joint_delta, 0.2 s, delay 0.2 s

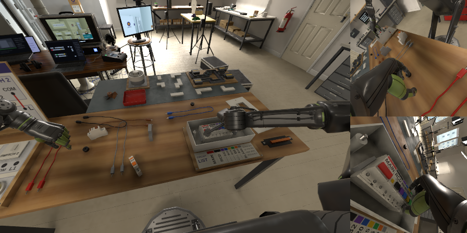R joints 98 61 -120 125 32 -80 65, 451 -330 81, 3 -50 -86, 100 6 0, 29, tips 13 16 124, 15 75 126, 7 45 63, -10 43 55, -22 41 51. L joints 59 57 -50 58 105 -103 -105, 456 429 76, 0 1 -100, 25 97 1, 28, tips 15 -17 124, 15 -77 125, 6 -44 74, -10 -40 66, -21 -39 60. Torso joints 445. Camera 102 -13 564, 68 -11 -73, -16 -99 0

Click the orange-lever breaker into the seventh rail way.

R577486536515609482460515t501490500i500512500m500499507r500498506l500498505 L502499500498500498500501t500500500i500500500m500500500r500500500l500500500 T499
